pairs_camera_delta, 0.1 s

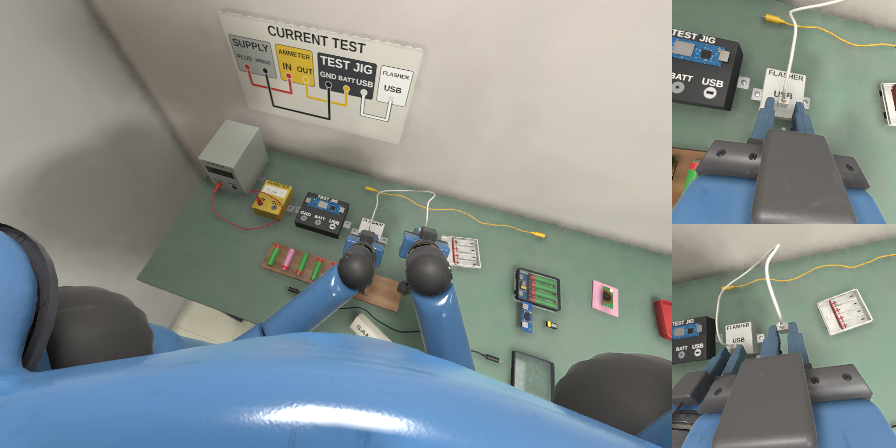R 210 29 704, 22 -26 94, 95 27 -15, 15. L 91 40 793, 22 -25 94, 95 28 -15, 28. Base. Camera 782, 0 -47 -88

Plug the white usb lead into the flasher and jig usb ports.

R: position x=-11 y=-5 z=-1 rotation rx=+0.0 ry=-0.4 rz=-0.1 grip=-15 | L: position x=-10 y=+2 z=-19 rotation rx=+0.4 ry=+0.5 rz=+0.1 | base forward=+0 left=+0 turn_left=+0.0
